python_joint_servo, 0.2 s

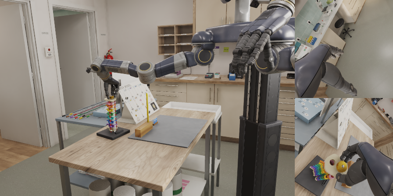R joints 22 78 54 30 -89 -99 92, 477 -604 255, 0 1 -100, -79 -61 0, 38, tips 15 20 125, 24 73 125, 6 73 126, -10 40 66, -22 39 59. L joints 90 93 -40 107 96 -102 19, 363 378 500, 0 0 -100, -100 0 0, 96, tips 15 12 123, 21 -106 124, 4 -106 125, -13 -107 122, -28 -104 102. Torso joints 736. Base. Camera 831 805 565, -38 -90 -23, -92 40 -4
right.servo_j([0.377, 1.358, 0.934, 0.516, -1.554, -1.735, 1.610])
right.gripper.move(0.038)
right.move_thumb(0.015, 0.020, 0.125)
right.move_index(0.024, 0.073, 0.125)
right.move_middle(0.006, 0.073, 0.126)
right.move_ring(-0.010, 0.040, 0.066)
right.move_little(-0.022, 0.039, 0.059)
left.servo_j([1.576, 1.622, -0.694, 1.866, 1.682, -1.775, 0.339])
left.gripper.move(0.096)
left.move_thumb(0.015, 0.012, 0.123)
left.move_index(0.021, -0.106, 0.124)
left.move_middle(0.004, -0.106, 0.125)
left.move_ring(-0.013, -0.107, 0.122)
left.move_little(-0.028, -0.104, 0.102)
torso.move(0.736)
base.move(0.000, 0.000, 0.000)

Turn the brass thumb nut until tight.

right.servo_j([0.251, 1.242, 0.917, 0.838, -1.484, -1.560, 1.192])
right.move_index(0.024, 0.074, 0.125)
right.move_ring(-0.010, 0.040, 0.065)
left.servo_j([1.577, 1.622, -0.693, 1.867, 1.682, -1.775, 0.339])
